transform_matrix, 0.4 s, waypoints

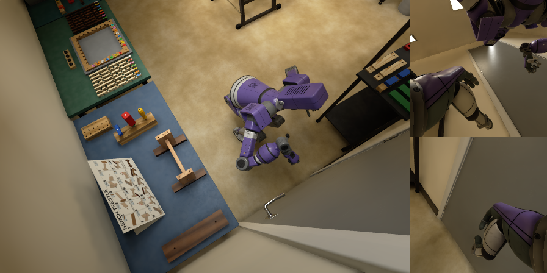R 500 -171 646, 0 0 -100, 97 26 0, 9, tips 18 30 106, 18 64 108, 6 44 74, -10 40 67. L 336 323 485, 87 -48 1, 3 4 -100, 87, tips 15 4 124, 21 -98 125, 4 -98 125, -12 -98 122. Base. Camera 496 -796 2111, -32 18 -93, 62 78 -6
right matrix: -0.259 0.966 0.003 0.500 0.966 0.259 0.002 -0.171 0.001 0.003 -1.000 0.646; gripper: 0.009; thumb: 0.018 0.030 0.106; index: 0.018 0.064 0.108; middle: 0.006 0.044 0.074; ring: -0.010 0.040 0.067
left matrix: -0.484 0.029 0.875 0.336 -0.874 0.041 -0.484 0.323 -0.050 -0.999 0.006 0.485; gripper: 0.087; thumb: 0.015 0.004 0.124; index: 0.021 -0.098 0.125; middle: 0.004 -0.098 0.125; ring: -0.012 -0.098 0.122
base: 0.000 0.000 0.000

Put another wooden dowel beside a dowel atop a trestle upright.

right matrix: -0.529 0.833 -0.160 0.505 0.813 0.552 0.185 -0.116 0.243 -0.032 -0.969 0.590; ring: -0.010 0.039 0.066
left matrix: -0.483 0.028 0.875 0.336 -0.874 0.041 -0.484 0.323 -0.050 -0.999 0.005 0.485; thumb: 0.015 0.005 0.124; middle: 0.004 -0.099 0.125
